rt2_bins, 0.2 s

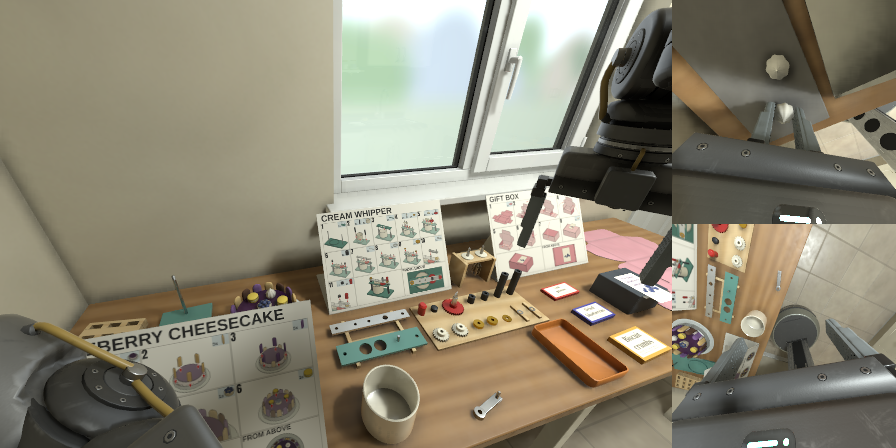R 527 2 1168, 0 0 -100, 0 -100 0, 110. L -106 514 775, 0 0 -100, 25 -97 0, 27. Base. Camera 120 60 1357, 67 57 -47, 64 -77 0

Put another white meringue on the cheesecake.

0 128 128 128 128 128 128 0 132 139 158 128 128 116 198 128 128 128
